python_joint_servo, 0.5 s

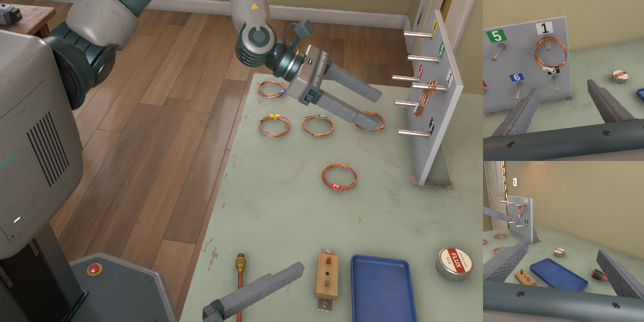R joints 33 17 -4 124 -115 69 -10, 643 -87 181, 59 80 -7, 80 -59 -6, 128. L joints -27 129 10 139 11 -55 -56, 627 377 161, 92 6 -39, 7 -100 3, 88. Torso joints 529. Camera 638 -363 685, -26 68 -69, 93 35 0
right.servo_j([0.570, 0.294, -0.068, 2.167, -2.009, 1.206, -0.167])
right.gripper.move(0.128)
left.servo_j([-0.468, 2.243, 0.178, 2.428, 0.192, -0.955, -0.973])
left.gripper.move(0.088)
torso.move(0.529)

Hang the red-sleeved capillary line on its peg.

right.servo_j([0.570, 0.294, -0.068, 2.168, -2.009, 1.206, -0.167])
left.servo_j([-0.505, 2.464, 0.226, 2.357, 0.773, -0.726, -1.126])
left.gripper.move(0.091)
